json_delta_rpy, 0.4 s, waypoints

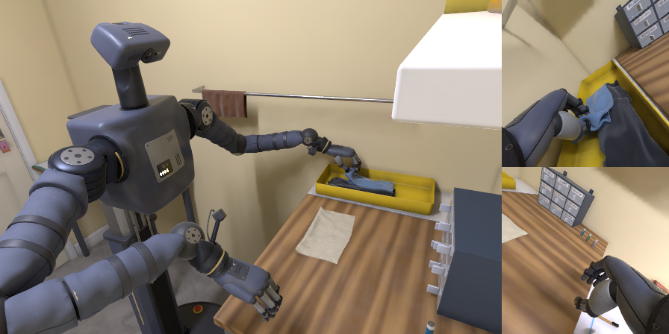R 463 -178 216, 13 17 -98, 99 4 13, 34, tips 15 23 124, 21 71 125, 4 71 125, -12 72 121, -28 74 109. L 566 525 193, 39 3 -92, -91 -8 -40, 0, tips 14 -46 121, 22 -59 126, 4 -58 126, -12 -51 121, -27 -54 109. Base. Camera 670 -590 768, -40 81 -44, 91 41 -8

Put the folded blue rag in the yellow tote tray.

{"right": {"position": {"x": 0.1, "y": -0.2, "z": -0.1}, "thumb": {"thumb_x": -0.8, "thumb_y": 1.0, "thumb_z": 0.0}, "index": {"index_x": 0.0, "index_y": -0.2, "index_z": 0.0}, "middle": {"middle_x": 0.0, "middle_y": -0.4, "middle_z": 0.0}, "ring": {"ring_x": 0.0, "ring_y": -0.3, "ring_z": 0.0}, "little": {"little_x": -0.2, "little_y": -0.1, "little_z": 0.0}}, "left": {"position": {"x": -21.0, "y": 3.7, "z": -7.1}, "rotation": {"roll": -0.2, "pitch": 1.4, "yaw": 1.9}, "thumb": {"thumb_x": 4.0, "thumb_y": -19.0, "thumb_z": -9.0}, "index": {"index_x": -2.5, "index_y": 16.5, "index_z": -6.5}, "middle": {"middle_x": 0.6, "middle_y": 7.0, "middle_z": -3.8}, "ring": {"ring_x": 0.0, "ring_y": -0.8, "ring_z": 0.0}, "little": {"little_x": -0.1, "little_y": -0.8, "little_z": 0.0}}}
